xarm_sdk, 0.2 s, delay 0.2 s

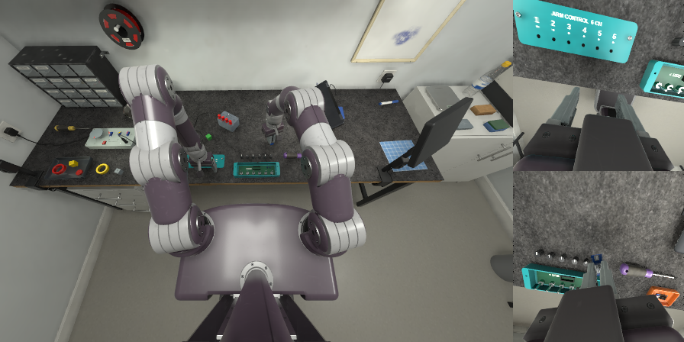R 546 -76 113, 1 0 -100, 40 -92 0, 11. L 378 242 104, 1 0 -100, 0 -100 0, 68. Base. Head 0 64. Camera 5 1 855, 44 0 -90, 0 -100 0
right.set_servo_cartesian([546.0, -76.0, 113.3, 179.9, -0.8, 23.5])
right.set_gripper_position(99)
left.set_servo_cartesian([377.6, 242.0, 104.0, -180.0, -0.4, 0.1])
left.set_gripper_position(614)
base.move(0.0, 0.0, 0.0)
head.move(0.0, 64.1)

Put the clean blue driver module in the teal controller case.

right.set_servo_cartesian([487.7, -37.4, 112.5, 179.6, -0.4, 58.2])
right.set_gripper_position(0)
left.set_servo_cartesian([378.1, 241.6, 103.9, -179.9, -0.4, 0.0])
base.move(-0.1, -0.1, 0.0)
